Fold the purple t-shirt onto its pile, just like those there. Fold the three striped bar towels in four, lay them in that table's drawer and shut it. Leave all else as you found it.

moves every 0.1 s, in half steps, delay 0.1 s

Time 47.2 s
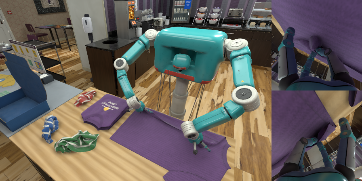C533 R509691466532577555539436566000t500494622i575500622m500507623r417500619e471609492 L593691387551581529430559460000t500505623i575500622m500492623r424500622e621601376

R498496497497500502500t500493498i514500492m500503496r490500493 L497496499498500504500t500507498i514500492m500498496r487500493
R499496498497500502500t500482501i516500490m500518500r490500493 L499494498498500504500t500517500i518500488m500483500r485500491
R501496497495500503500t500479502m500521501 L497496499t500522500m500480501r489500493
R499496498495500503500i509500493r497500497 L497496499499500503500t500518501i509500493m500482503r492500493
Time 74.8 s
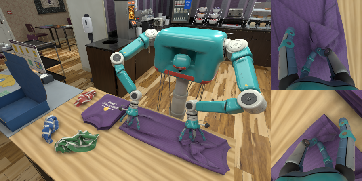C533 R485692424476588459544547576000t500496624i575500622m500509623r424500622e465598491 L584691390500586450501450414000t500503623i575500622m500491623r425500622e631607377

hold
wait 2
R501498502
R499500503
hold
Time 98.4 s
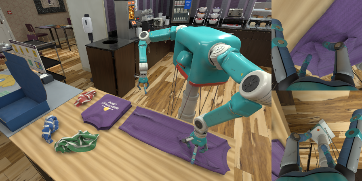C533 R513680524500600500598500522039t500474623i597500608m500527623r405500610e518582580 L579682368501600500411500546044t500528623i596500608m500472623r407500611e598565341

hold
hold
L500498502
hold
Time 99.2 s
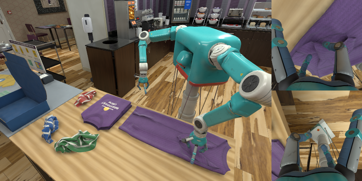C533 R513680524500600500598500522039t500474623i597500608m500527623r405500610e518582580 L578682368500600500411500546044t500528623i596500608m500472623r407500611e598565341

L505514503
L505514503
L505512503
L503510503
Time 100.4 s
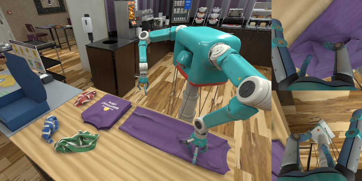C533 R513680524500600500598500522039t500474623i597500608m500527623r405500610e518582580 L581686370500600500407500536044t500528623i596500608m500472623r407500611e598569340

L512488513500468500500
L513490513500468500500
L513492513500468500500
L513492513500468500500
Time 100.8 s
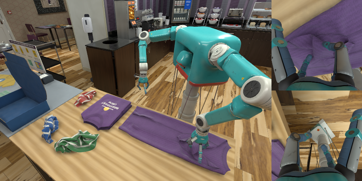C533 R513680524500600500598500522039t500474623i597500608m500527623r405500610e518582580 L583684372500600499401500515044t500528623i596500608m500472623r407500611e601569340

L513494513500468500500
L513496513500468500500
L513496513500468500500
L513496515500468498500
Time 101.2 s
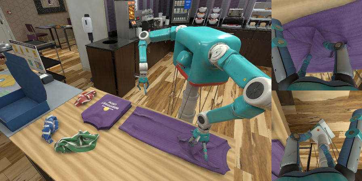C533 R513680524500600500598500522039t500474623i597500608m500527623r405500610e518582580 L586684376500600499401500488044t500528623i596500608m500472623r407500611e604570340

L513498515500468498500e500508500
L513500515500468500500e502510500
L515500516500468500500e504512501
L515500516500468500500e504512501
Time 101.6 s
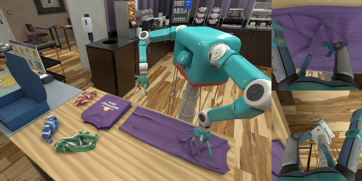C533 R513680524500600500598500522039t500474623i597500608m500527623r405500610e518582580 L589684379501600500407500464044t500528623i596500608m500472623r407500611e604572340

L515502514500468500500e504510499
L513504513500468500500
L515506516500468500500
L515504516500468500500
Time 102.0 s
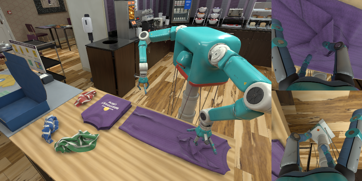C533 R513680524500600500598500522039t500474623i597500608m500527623r405500610e518582580 L592685382501600500418500443044t500528623i596500608m500472623r407500611e605575340

L515506516500470500500
L512506513500474500500
L508504510500480500500
L507502508500486500500
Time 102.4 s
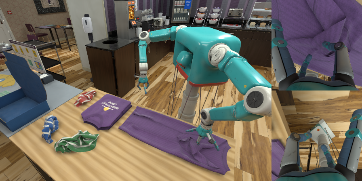C533 R513680524500600500598500522039t500474623i597500608m500527623r405500610e518582580 L594687385501600500431500428044t500528623i596500608m500472623r407500611e607578340

L505500505500492500500
hold
hold
hold
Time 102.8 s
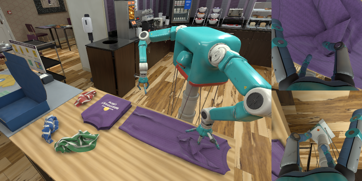C533 R513680524500600500598500522039t500474623i597500608m500527623r405500610e518582580 L595687386501600500434500425044t500528623i596500608m500472623r407500611e607579340

L500504498500504500500
L500512498500506500500
L500516498500508500500
L500520498500508502500
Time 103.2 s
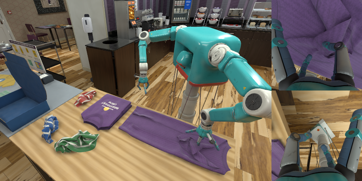C533 R513680524500600500598500522039t500474623i597500608m500527623r405500610e518582580 L595689385501600500431500428044t500528623i596500608m500472623r407500611e607581340

L500520498502508502500
L500516498502508500500
L500512498500506500500
L500508500500504500500e491508502
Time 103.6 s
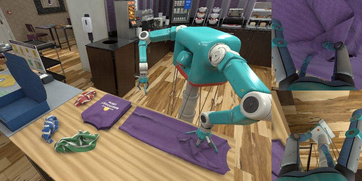C533 R513680524500600500598500522039t500474623i597500608m500527623r405500610e518582580 L594694385500600500427500432044t500528623i596500608m500472623r407500611e606584341

L500504500e489504502
hold
hold
hold
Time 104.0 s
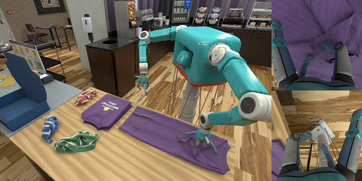C533 R513680524500600500598500522039t500474623i597500608m500527623r405500610e518582580 L594694385500600500426500432044t500528623i596500608m500472623r407500611e605584341

hold
Lt500496500m500504500
hold
Lt500496500m500504500
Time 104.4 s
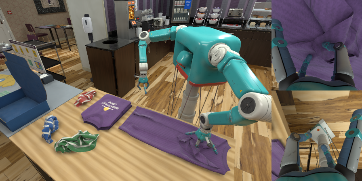C533 R513680524500600500598500522039t500474623i597500608m500527623r405500610e518582580 L594694385500600500426500432038t500526623i596500608m500474623r407500611e605584341

Lt500496500m500504500
Lt500496500m500504500
Lt500496500m500504500
Lt500495500m500504500
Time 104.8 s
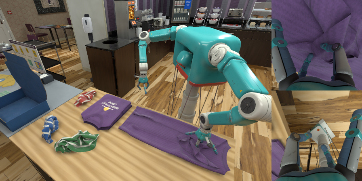C533 R513680524500600500598500522039t500474623i597500608m500527623r405500610e518582580 L594694385500600500426500432030t500521623i596500608m500478623r407500611e605584341

Lt500495500m500504500
Lt500495500m500505500
Lt500495500m500505500
Lt500495500m500505500
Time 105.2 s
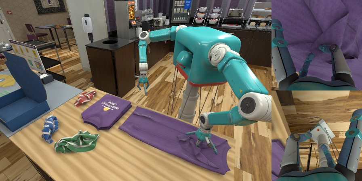C533 R513680524500600500598500522039t500474623i597500608m500527623r405500610e518582580 L594694385500600500426500432019t500515623i596500608m500483623r407500611e605584341

Lt500495500m500505500
Lt500495500m500505500
Lt500495500m500505500
Lt500495500m500505500
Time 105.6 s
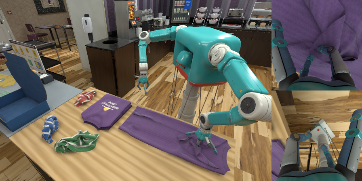C533 R513680524500600500598500522039t500474623i597500608m500527623r405500610e518582580 L594694385500600500426500432008t500509623i596500608m500488623r406500611e605584341

Lt500495500m500506500
Lt500494500m500506500
Lt500494499m500507499
Lt500493499m500509501
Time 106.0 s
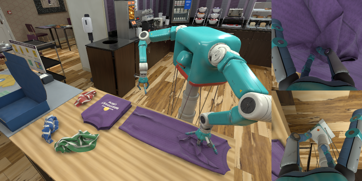C533 R513680524500600500598500522039t500474623i597500608m500527623r405500610e518582580 L594694385500600500426500432002t500506625i596500608m500491625r406500611e605584341

Lt500496498m500510500
Lt500485491i498500502m500521486r499500499
Lt500476484i497500503m500536473r501500501
Lt500470478i495500504m500542462r504500503
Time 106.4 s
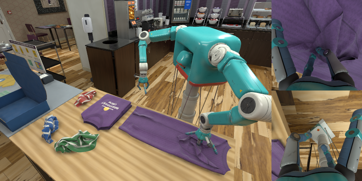C533 R513680524500600500598500522039t500474623i597500608m500527623r405500610e518582580 L594694385500600500426500432000t500503624i595500610m500491628r407500612e605584341

Lt500473479i495500504m500543463r505500504
Lt500473479i495500504r505500504
Li495500504r506500504
Li494500504r504500503
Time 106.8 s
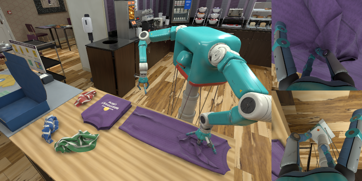C533 R513680524500600500598500522039t500474623i597500608m500527623r405500610e518582580 L594694385500600500426500432000t500503624i589500614m500491628r413500616e605584341

Li494500504
Li494500504r502500501
Li494500503r501500500
Li495500503
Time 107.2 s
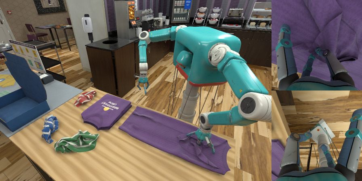C533 R513680524500600500598500522039t500474623i597500608m500527623r405500610e518582580 L594694385500600500426500432000t500503624i582500619m500491628r417500618e605584341

Li496500502r503500501
Li496500502r505500503
Lr506500503
Lr505500503
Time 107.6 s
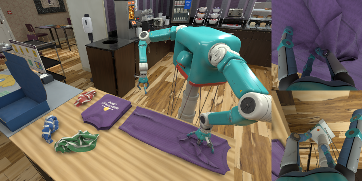C533 R513680524500600500598500522039t500474623i597500608m500527623r405500610e518582580 L594694385500600500426500432000t500503624i577500621m500491628r420500620e605584341

Li498500501
Lr502500501
Lr501500500
hold
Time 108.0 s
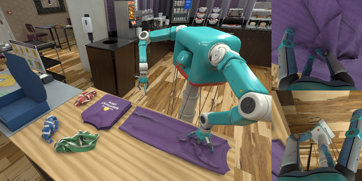C533 R513680524500600500598500522039t500474623i597500608m500527623r405500610e518582580 L594694385500600500426500432000t500503624i576500622m500491628r424500622e605584341

Lr501500500
hold
hold
L503492503
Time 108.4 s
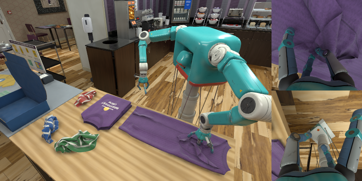C533 R513680524500600500598500522039t500474623i597500608m500527623r405500610e518582580 L594694385500600500426500432000t500503624i576500622m500491628r425500622e605584341

L505486505502498498500
L505482507503496497500
L504478509503496495500
L506478510505496495500
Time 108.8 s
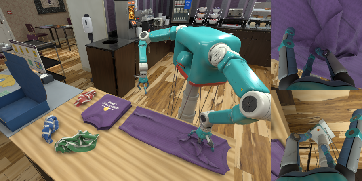C533 R513680524500600500598500522039t500474623i597500608m500527623r405500610e518582580 L595691386502600502428503431000t500503624i576500622m500491628r425500622e605582341

L506480510505496497500
L505484507502496498500
L503488505500498498500
hold
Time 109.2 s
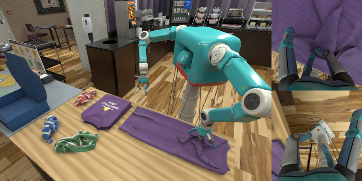C533 R513680524500600500598500522039t500474623i597500608m500527623r405500610e518582580 L596688388504600504430506429000t500503624i576500622m500491628r425500622e606579340

hold
L502498500
hold
hold
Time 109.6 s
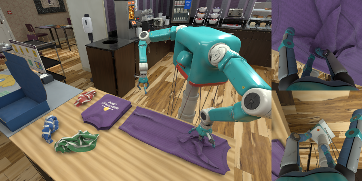C533 R513680524500600500598500522039t500474623i597500608m500527623r405500610e518582580 L596688388505600504430506429000t500503624i576500622m500491628r425500622e605579340

hold
L505496505504492499500
L508496510507482495500
L512496513508476493500
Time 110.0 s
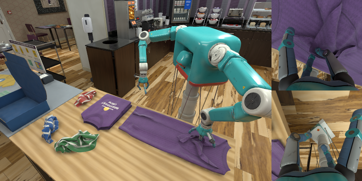C533 R513680524500600500598500522039t500474623i597500608m500527623r405500610e518582580 L597688389506600507435509425000t500503624i576500622m500491628r425500622e606579340

L513496515510472494500
L515496518510468492500
L515496518512468492500
L515498516513470495500
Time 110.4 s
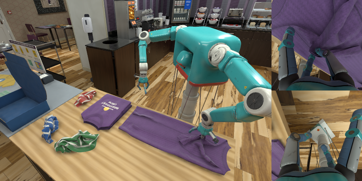C533 R513680524500600500598500522039t500474623i597500608m500527623r405500610e518582580 L600687393508598517454519413000t500503624i576500622m500491628r425500622e608579340

L515502516513470495500
L515506516513470495500e502504500
L513508515515472495500e504506501
L512512513515474495500e514514503
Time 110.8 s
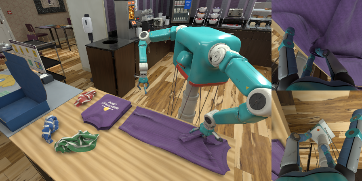C533 R513680524500600500598500522039t500474623i597500608m500527623r405500610e518582580 L603689396507596529475529408000t500503624i576500622m500491628r425500622e610579340

L512514513513476497500e520516502
L510512510511480498500e518514502
L507508506507486497500e514510501
L505502503504494499500
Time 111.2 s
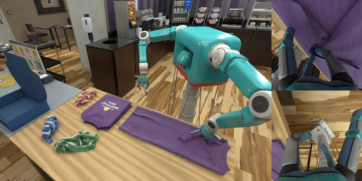C533 R513680524500600500598500522039t500474623i597500608m500527623r405500610e518582580 L604692399504593537489537408000t500502624i576500622m500491628r425500622e614582340

hold
L500498500500500500500
hold
hold
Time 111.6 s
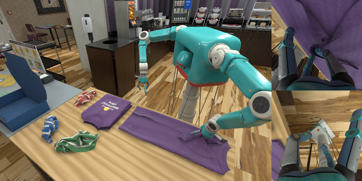C533 R513680524500600500598500522039t500474623i597500608m500527623r405500610e518582580 L604692399504592538490538408000t500502624i576500622m500491628r425500622e614582340

L502498500
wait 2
L502498502498500500500t500478483i502500499m500538469r497500499
L501496504496500501500t500495493i510500494m500517487r490500495
L501496506496500501500t500513499i515500491m500495495r485500491
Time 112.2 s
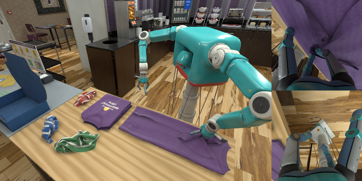C533 R513680524500600500598500521039t500474623i597500608m500527623r405500610e518582580 L604692399504593536490537407000t500503623i578500621m500491627r421500621e615582340

L503496507496500501500t500516500m500485497r486500491e516506501
L501496504496500501500t500520501i511500492m500485497r488500491e518506502
L503496505496500501500t500511500i508500493m500489499r492500494e518506502
L501498506496500501500t500504500i506500495m500497500r495500496e516510503
